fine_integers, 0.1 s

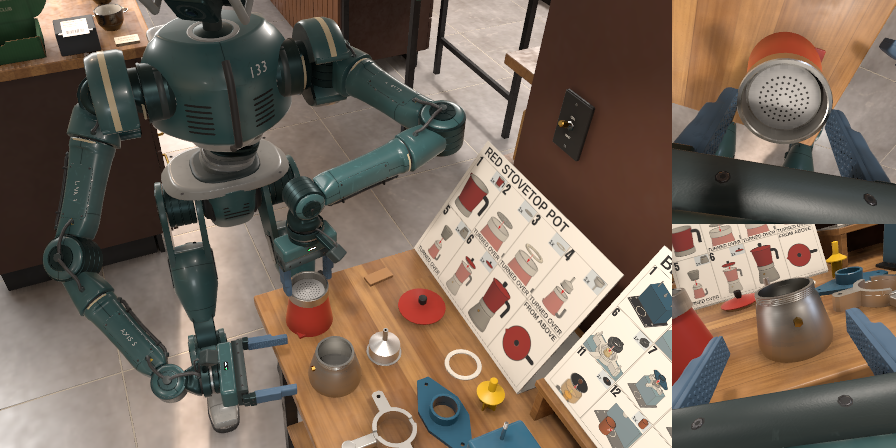R 524 -28 57, 15 99 -1, 99 -15 -1, 102. L 390 61 114, 0 0 -100, 18 -98 0, 77. Base. Camera 1219 -190 1035, -70 26 -67, 35 94 0
52430,-2820,5682,-13246,-11370,-13080,10200,39034,6114,11351,-31253,-2757,-50,7745,0,0,0

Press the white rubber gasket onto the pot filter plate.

52429,-2819,5682,-13247,-11368,-13077,10200,39758,6911,12051,-31241,-2894,-50,3745,-14,14,1
